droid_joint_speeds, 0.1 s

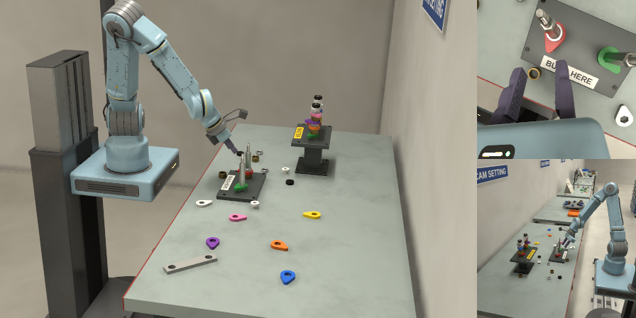R joints 74 27 62 139 36 7 88, 446 -67 124, 49 31 -82, 55 -84 1, 36. Torso joints 511. Base. Camera 790 -1773 783, -17 91 -37, 98 20 2

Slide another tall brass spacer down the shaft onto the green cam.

[-0.38, -0.11, 0.15, 0.04, 0.10, 0.02, 0.04, 0.42, 0.000, 0.000, 0.000, 0.00]
